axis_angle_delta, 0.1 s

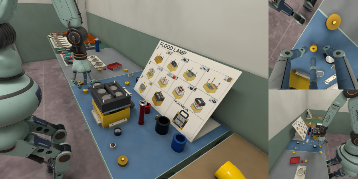R 269 -118 46, -1 1 -100, 99 12 0, 34, tips 0 -24 147, 21 12 146, -22 13 147. Base. Camera 124 -820 459, 46 71 -53, 85 -52 5

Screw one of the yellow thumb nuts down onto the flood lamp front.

position: 0.1 0.1 -1.6; rotation: -0.59 -0.81 0.00 0.5; gripper: 3.3; index: 0.0 0.0 0.0; middle: 0.0 0.0 0.0
base: 0.0 0.0 0.0
